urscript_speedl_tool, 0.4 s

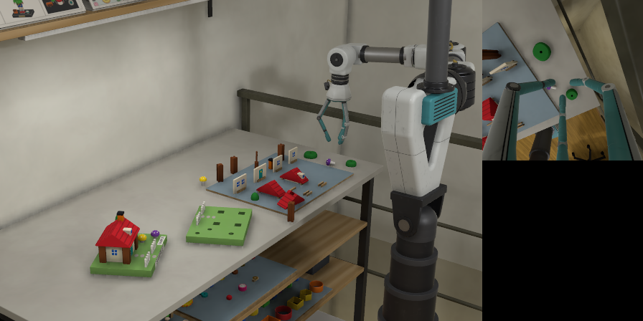R 333 917 2501, -1 100 0, 100 1 -9, 35, tips 0 -24 200, 21 12 200, -21 12 200. Base. Camera 1001, 0 37 93, 100 0 0

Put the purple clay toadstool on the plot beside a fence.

speedl(in_tool([-0.061, -0.029, -0.025, 0.31, 0.16, 1.60]), a=5)
rq_move(204)
set_thumb([0.000, 0.000, 0.000])
set_index([0.000, 0.000, 0.000])
set_middle([0.000, 0.000, 0.000])
set_base([0.000, 0.000, 0.000])
